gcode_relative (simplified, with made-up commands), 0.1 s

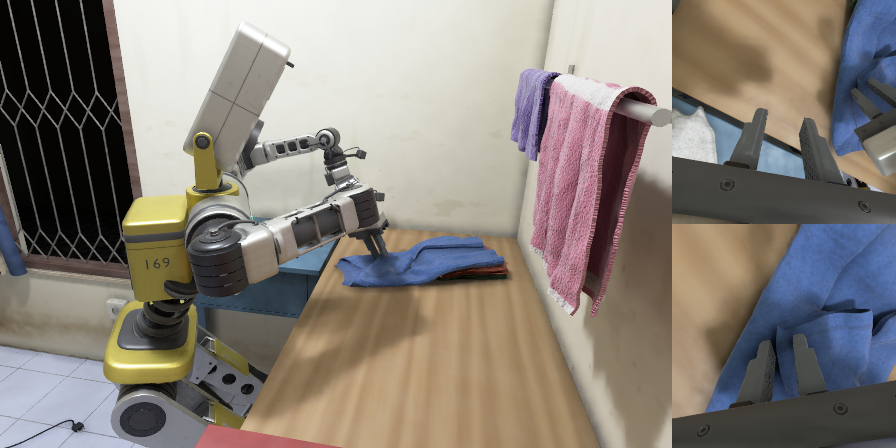R 466 183 35, 43 -4 -90, 61 -72 33, 20. L 425 344 125, 28 -22 -93, -13 -97 19, 33. Base. Camera 69 -918 563, 22 91 -36, 97 -24 1

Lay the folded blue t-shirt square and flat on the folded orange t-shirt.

T1 G91 G1 X-1.9 Y1.3 Z-0.3 A0.0 B0.0 C0.0 S29.6
